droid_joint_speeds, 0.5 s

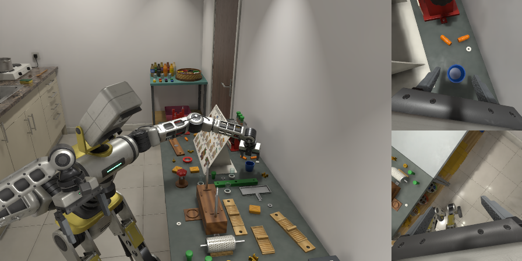R joints 154 71 -105 128 -60 104 -121, 295 -270 331, 29 0 -96, 0 -100 0, 110. L joints 105 66 -126 48 -100 73 -95, 420 712 95, -8 48 -87, 99 17 0, 76. Torso joints 354. Base. Camera 844 -637 911, -45 78 -43, 86 51 2

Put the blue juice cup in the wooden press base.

[0.00, 0.00, 0.00, 0.00, 0.00, 0.00, 0.00, 0.00, -0.25, -0.10, 0.04, -0.20, 0.13, -0.17, -0.04, 0.31, 0.000, 0.000, 0.000, 0.000]
